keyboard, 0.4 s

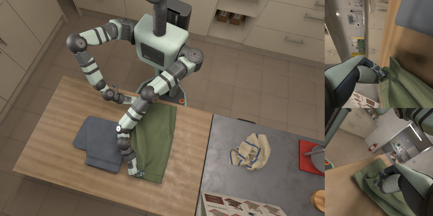R -128 1110 477, 27 96 -1, 96 -27 -6, 0, tips 13 41 101, 19 48 105, 4 50 105, -10 44 103. L -86 1102 72, 57 79 -21, 13 17 98, 0, tips 18 -39 103, 19 -47 107, 4 -31 101, -10 -38 102. Base. Camera 1142, 3 93 38, 100 -3 0

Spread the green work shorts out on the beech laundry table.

R> a3 k1 l6 L> a1 w2
